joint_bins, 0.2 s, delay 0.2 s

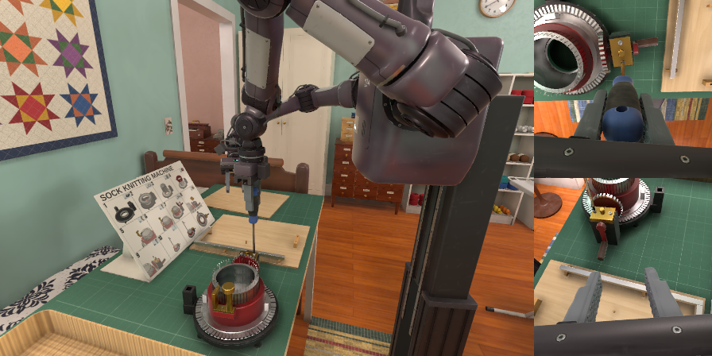R joints 81 58 -100 81 -57 46 19, 492 -218 223, -13 76 -64, 99 17 0, 44. L joints 124 5 -126 110 -48 23 -3, 396 -6 265, -1 -1 -100, -28 -96 1, 33. Torso joints 906. Base. Camera 284 657 560, 11 -94 -32, -99 -11 0

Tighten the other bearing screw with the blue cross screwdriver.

128 128 128 128 128 128 128 102 140 118 116 130 148 133 52 0 128 128 128 128
